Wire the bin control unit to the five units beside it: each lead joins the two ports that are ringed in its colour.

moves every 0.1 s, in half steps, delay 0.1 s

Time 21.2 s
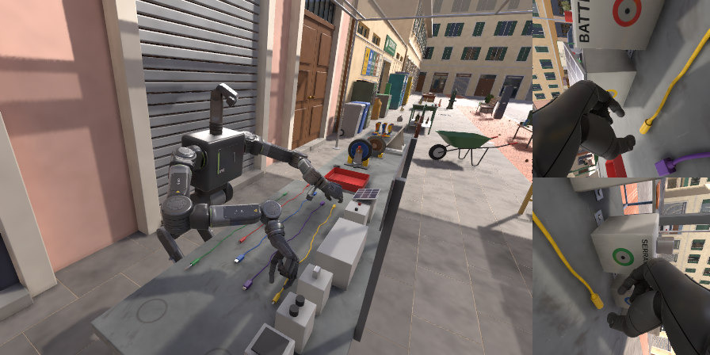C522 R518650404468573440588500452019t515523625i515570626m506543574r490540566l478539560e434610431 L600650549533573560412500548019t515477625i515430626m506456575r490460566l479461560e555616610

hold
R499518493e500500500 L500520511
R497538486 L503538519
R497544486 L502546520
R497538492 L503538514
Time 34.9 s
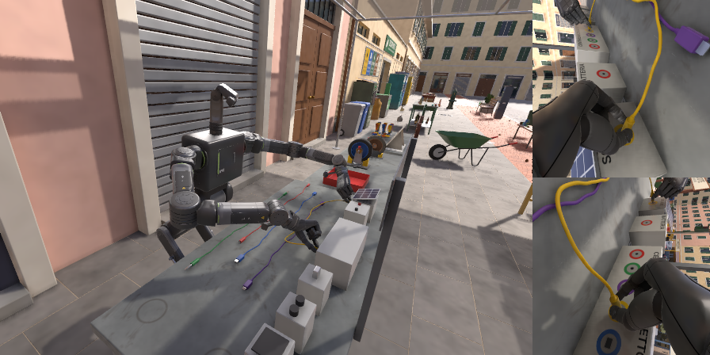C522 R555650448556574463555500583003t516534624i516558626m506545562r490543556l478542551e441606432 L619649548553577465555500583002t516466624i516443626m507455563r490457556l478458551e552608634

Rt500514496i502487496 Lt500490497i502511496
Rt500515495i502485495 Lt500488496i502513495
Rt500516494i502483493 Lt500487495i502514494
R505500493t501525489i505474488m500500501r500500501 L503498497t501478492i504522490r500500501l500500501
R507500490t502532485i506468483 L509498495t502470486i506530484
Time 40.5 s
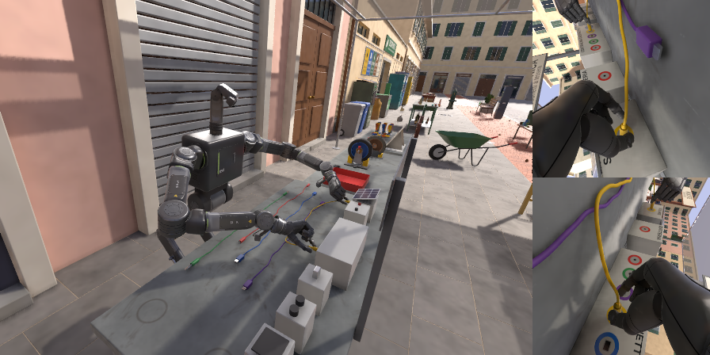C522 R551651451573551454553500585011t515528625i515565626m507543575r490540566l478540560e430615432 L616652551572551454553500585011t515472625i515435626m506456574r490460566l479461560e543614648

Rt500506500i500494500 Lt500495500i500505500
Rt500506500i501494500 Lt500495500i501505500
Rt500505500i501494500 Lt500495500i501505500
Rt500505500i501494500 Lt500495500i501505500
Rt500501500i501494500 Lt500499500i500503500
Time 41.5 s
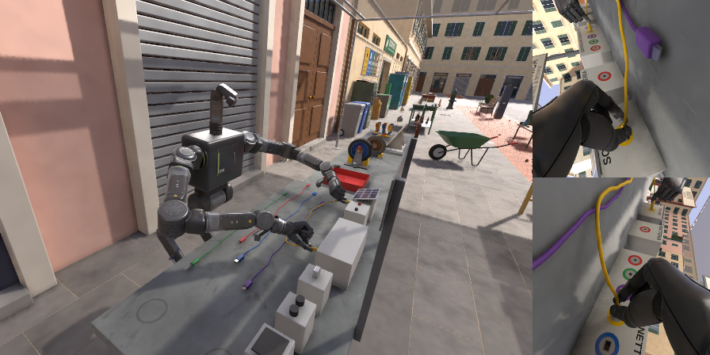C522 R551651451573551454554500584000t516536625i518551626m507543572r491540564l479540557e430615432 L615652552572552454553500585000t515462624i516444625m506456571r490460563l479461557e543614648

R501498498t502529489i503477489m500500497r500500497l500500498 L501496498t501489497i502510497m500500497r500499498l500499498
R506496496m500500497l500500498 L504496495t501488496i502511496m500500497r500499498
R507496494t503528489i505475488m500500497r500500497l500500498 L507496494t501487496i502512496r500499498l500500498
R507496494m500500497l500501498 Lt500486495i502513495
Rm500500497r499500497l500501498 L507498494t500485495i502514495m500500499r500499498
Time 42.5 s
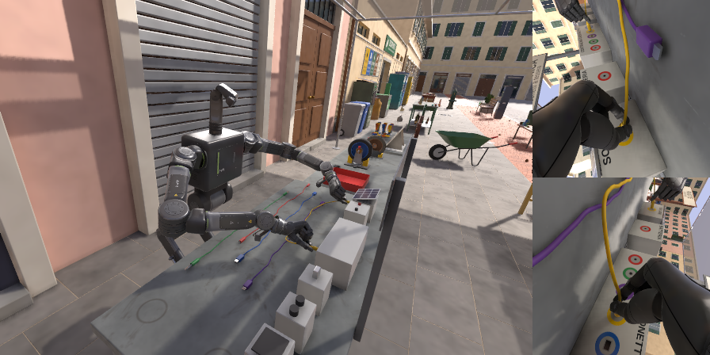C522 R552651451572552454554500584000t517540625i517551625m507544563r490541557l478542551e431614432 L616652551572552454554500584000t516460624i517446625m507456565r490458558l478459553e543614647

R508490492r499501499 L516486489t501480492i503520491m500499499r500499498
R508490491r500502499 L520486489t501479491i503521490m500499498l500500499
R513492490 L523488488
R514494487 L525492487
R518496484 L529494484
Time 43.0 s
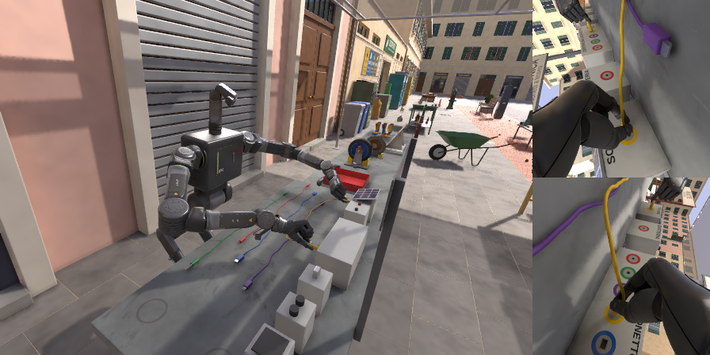C522 R552650451572552455553500585000t519542625i517550625m507545563r490543556l478542551e432613431 L616650551572553454554500584000t519460624i520446625m507455563r490457557l478459552e544614646

R521496481 L531494483
R523496477 L532494481
R524496474 L534492482
R524498474
R524498474
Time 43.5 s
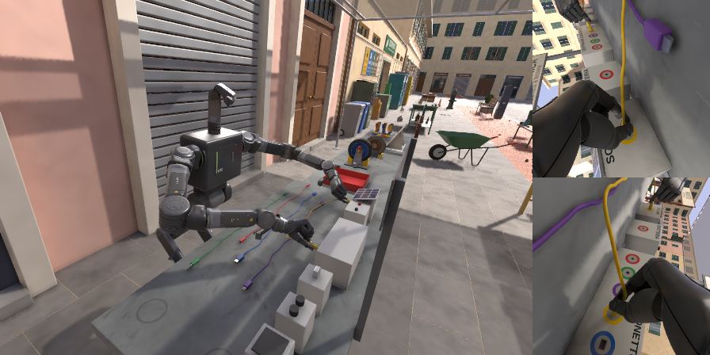C522 R552650451572552455553500585000t520542625i517550625m507545563r490543556l478542551e433611432 L617650550571553454554500584000t520460624i520446625m507455563r490457557l478459552e545615644

hold
hold
hold
hold
R507496488 L534486482
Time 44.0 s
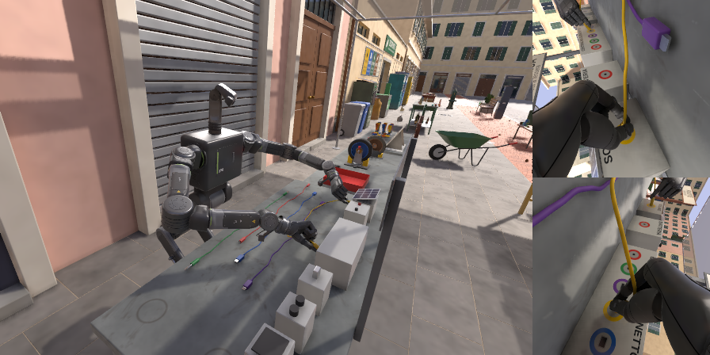C522 R555650448573552454553500585000t519542625i517550625m507545562r490543556l478542551e435611431 L617651550571554454555500584000t520460624i520446625m507455563r490457557l478459552e545614644

R512498488 L540486478
R515498485 L545486476
R516498483 L548486475
hold
R508506492502500501500 L507504494502500501500
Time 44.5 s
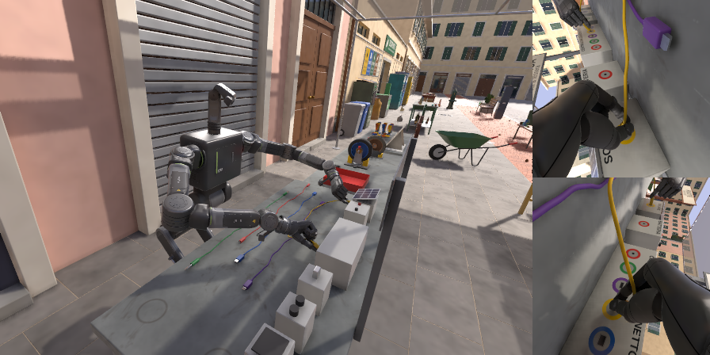C522 R555649448573552455553500585000t519542625i517550625m507545562r490543556l478542551e436610432 L617651550570554454555500584000t521460624i520446625m507455563r490457557l478459552e545615643

hold
hold
Li501514493r500500499l500499499
hold
R498496495 Li502516492
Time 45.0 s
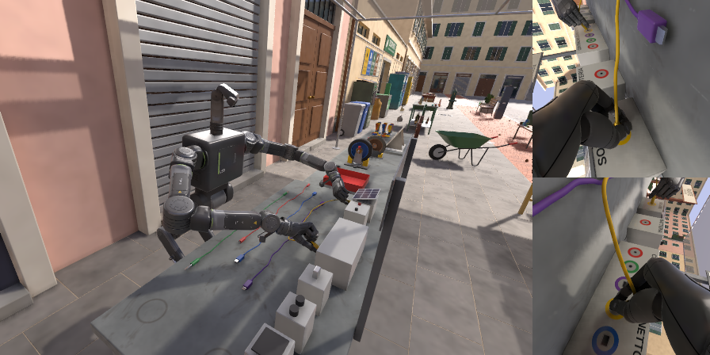C522 R556650447572553455553499585000t519542625i517551625m507545560r490543556l478542551e435610431 L619653549569556454555500583000t519456623i517450624m507455563r490457556l478458551e545615643

L497488497498500499500
L496496498500500500500t496506502i500500502m500502511r500502510l501503509 B500500500
L496498500
Lt497498499i500503498l501502506
Lt499485494i502512493m500499499r500500499l500500499
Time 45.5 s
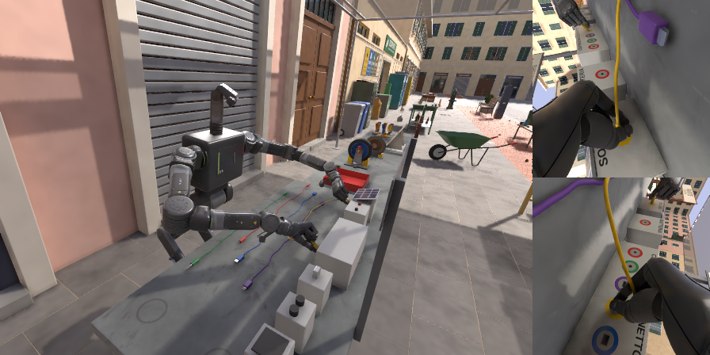C522 R556650447572553455553499585000t519542625i517551625m507545561r490543556l478542551e435610431 L618653549570555454555500583000t517461624i517448626m507457574r490459565l479461559e545615643

Lt501477490i504519489m500500497l501500497
Li504518491m500500497r500500497
Lt501484492i503513493m500500497r500500497l501499498
Lm500500497l501499498
L498496499t501484492i503513493m500500497r500500497l500500498
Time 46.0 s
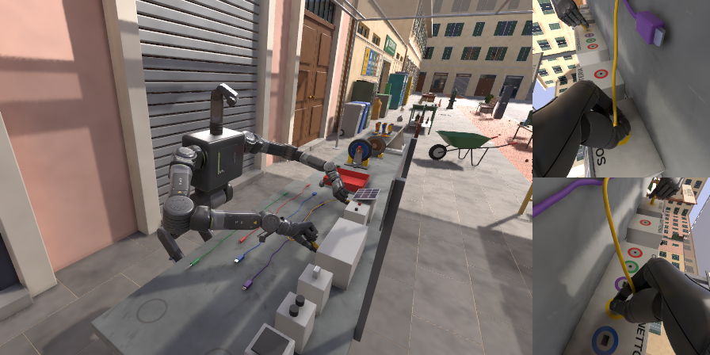C522 R556650447572553455553500585000t519542625i517551625m507545561r490543556l478542551e435610431 L619653549569556454555500583000t516457623i517451623m507456569r490459561l479460555e545615643

Lt501485492m500500497r500500497l500500498
L496496498t501486492i503512494m500500497l500500498
Li503512494m500500497r499499498l500499498
Lt501487492i502511494
R498502499 Lt500495496i496504497m500500501r500500501l500500501
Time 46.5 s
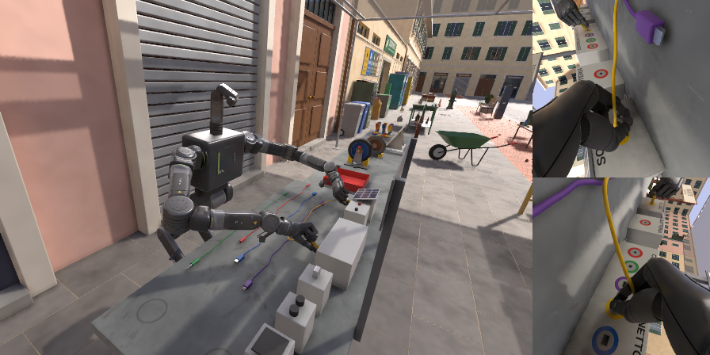C522 R556650447572553455553500585000t519542625i517551625m507545561r490543556l478542551e435610431 L619654549570556454555500583000t516456621i526453622m507456564r490459558l479460552e545615643

R497506501 Lt499511500i493489502m500500506r500500504l501501504
R497510501 Lt499520502i493478504m500501508r500501504l501502505
R497512501 Lt499520503i496479504m500500507r500501507l500501506
R497510501 Li497487502m500500504
R499506502r499500500 Lt500503501i498497500r500500502l500500502
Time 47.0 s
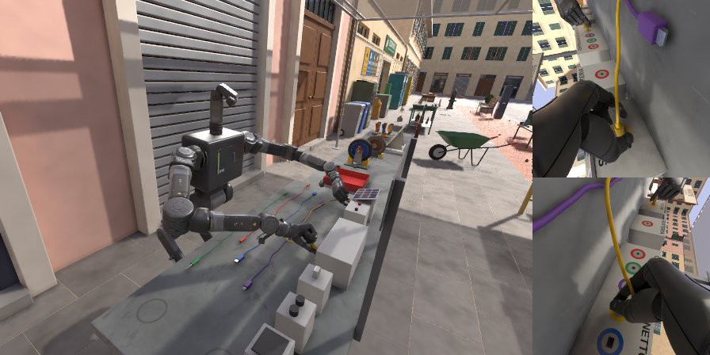C522 R555653448572552455553500585000t518542625i517551625m507545562r490543556l478542551e434612432 L618653549570555454555500583017t514476623i518431626m507457573r490460564l479461558e545615643

R500502500 Li498501500r500499501
L497498501t500497501
Li499502500
Li499502499
Lt500498500
hold
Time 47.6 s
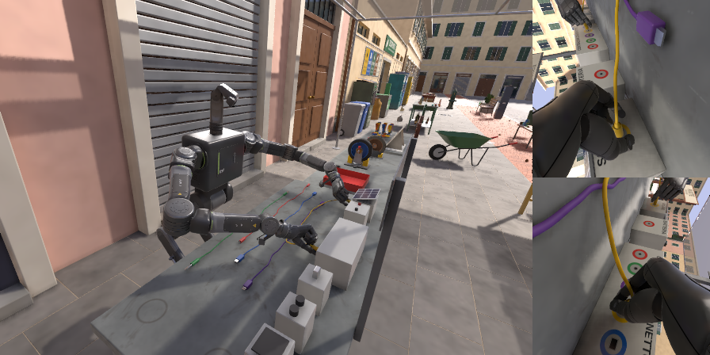C522 R556654448572552455553499585000t518542625i517551625m507545562r490543556l478542551e435613432 L619653549569556454555500583015t514475624i515432626m507457574r490460566l479461559e545615643

R497496501
R495496502
hold
hold
hold
Rt499518493i503483493
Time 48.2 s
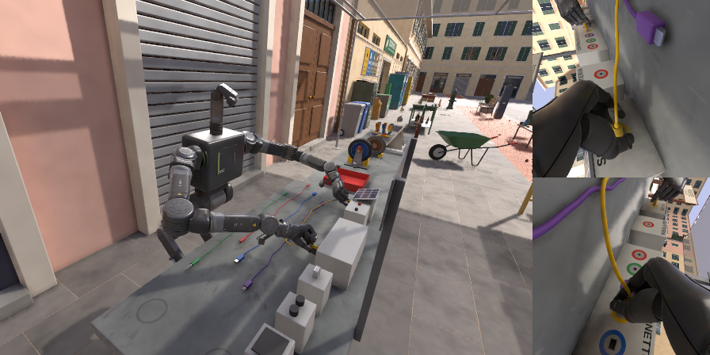C522 R555653448572552455553499585000t518542625i517551625m507545562r490543556l478542551e434613432 L619653549569556454555500583014t515474624i515432626m507457574r490460566l479461559e545615643

Rt498512496i502489496l500500499 Lt501499500
R495496502t498511496i502490496
R493498501500504500500t498509497i501491497m500500501l500500501
R492500499500514500500t498510497i501490497m500500502r500500501
R493502497500516500500t499511496l501500501
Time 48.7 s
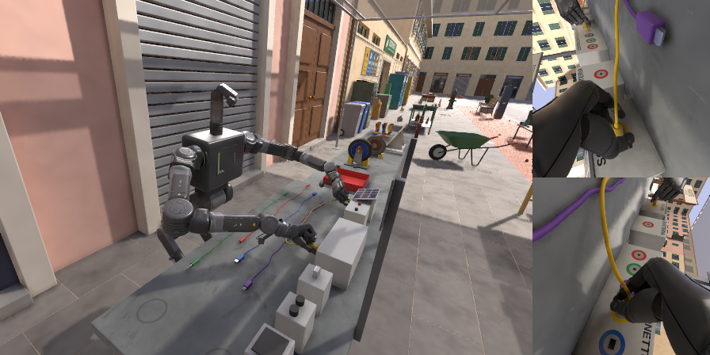C522 R555653448571553453555500583000t517542625i517552626m507545563r490543556l478542551e433616432 L619653549569556454555500583013t515473624i515432626m507457574r490460566l479461559e545615643

Rt499509497i502491497r500499501l501500501
R498498499498504499500m500499502r500499502l501499501
hold
Ri501491497l500499501
R496496498
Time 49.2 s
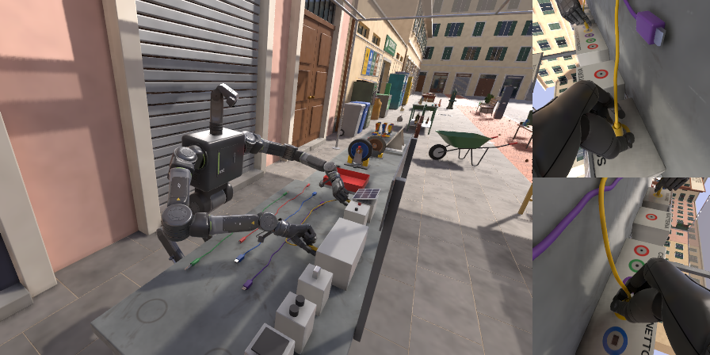C522 R554654448568552448560500580000t517542625i517552626m507544566r490542559l478541553e433619434 L619653549569556454555500583013t515473624i515432626m507457574r490460566l479461559e545615643

R494496498
R495494496m500500501l501500501
R499494497
R502496496
R506500496t499510497i502491497
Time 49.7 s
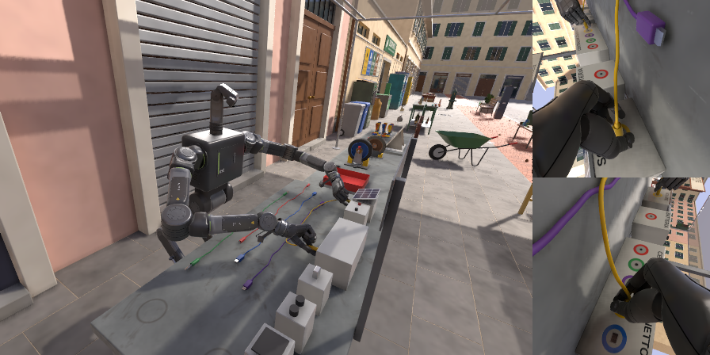C522 R554653447568552448560500580000t517541625i517552626m507544567r490542559l479540554e433618433 L619653549569556454555500583013t515473624i515432626m507457574r490460566l479461559e545615643

R506500496t499514495i502486495m500501498r500500499l500501499
Rt499513495i502488495r500501498l500501498
R501498498t499514495i502487495m500500497
Rt500516494i503485494m500500498r500501498
Rt499513496i502488496l500501499
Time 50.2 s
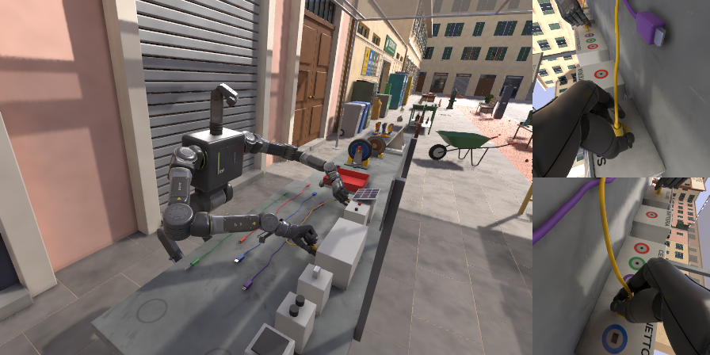C522 R555653446568552448560500580000t517541625i517551626m507545564r490543557l478541552e434618433 L619653549569556454555500583013t515473624i515432626m507457574r490460566l479461559e545615643

Rt499510496i500490496
Rt499509497i498491497l501500500
Rt499512495i501488495
Rt499511496i502489496
Rt499512496
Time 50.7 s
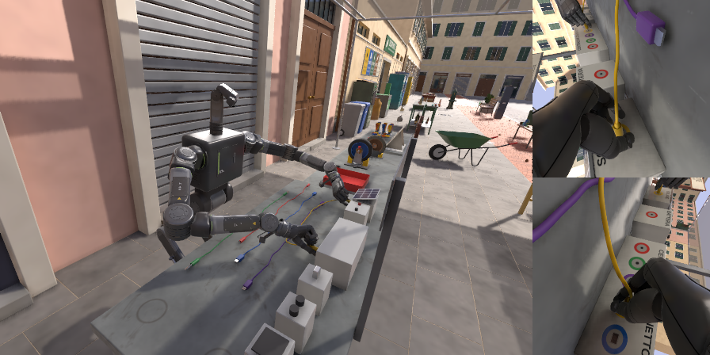C522 R555653446568552448560500580000t517541625i517551626m507545563r490543556l478542551e434618433 L619653549569556454555500583013t515473624i515432626m507457574r490460566l479461559e545615643

R501502503i502488496
R503504503t500512496
R504506506t500510496i502490496
R505504504t500513495i502488495
R506502501t500510497i502491497
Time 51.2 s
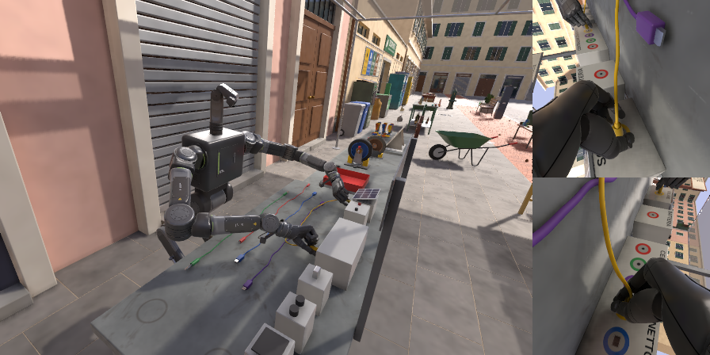C522 R556655447568552448560500580000t516541625i517551626m507545563r490543556l479542551e435620434 L619653549569556454555500583013t515473624i515432626m507457574r490460566l479461559e545615643

R505500498t500514495i502486495
R503500497t500517494i503483494
R502500496t500515495i503486495l500500499
Rt500517493i503484493
Rt501520492i503482492
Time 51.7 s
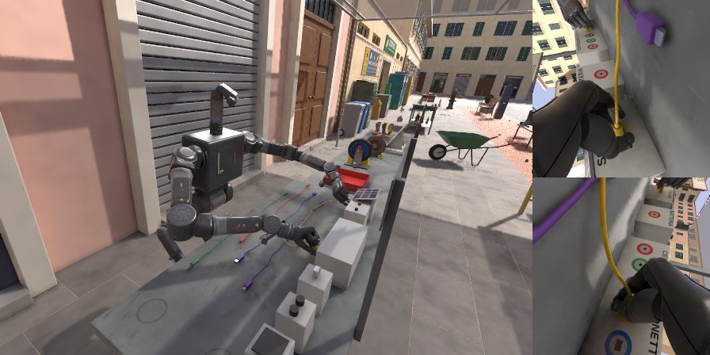C522 R558655447568552448560500580000t516542625i518551626m507545563r490543556l478542551e436619434 L619653549569556454555500583013t515473624i515432626m507457574r490460566l479461559e545615643

Rt501522491i502480491
Rt500516494i502484494m500500499r500500499
Rt500517493i503483493
R499498497503500503500i503482492
R500496496506500507500
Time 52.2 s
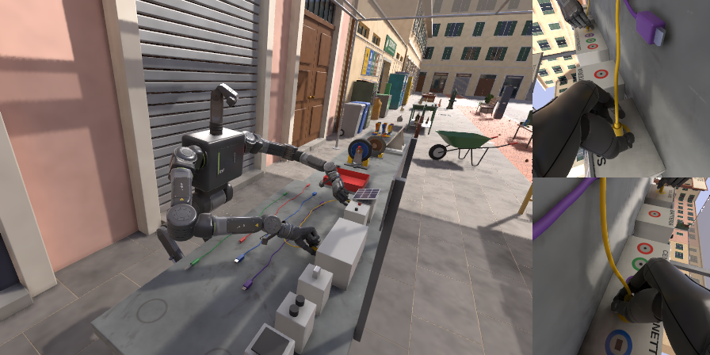C522 R558656447568552449560500580000t516542625i517551626m507545562r490543556l478541550e436619434 L619653549569556454555500583013t515473624i515432626m507457574r490460566l479461559e545615643

R500496496507500509500t501518493i502483493
R500496496507500509500t500513495i500488495
R502496496504500506500t500512496
R502496496503500503500
Rt500513495i502487495
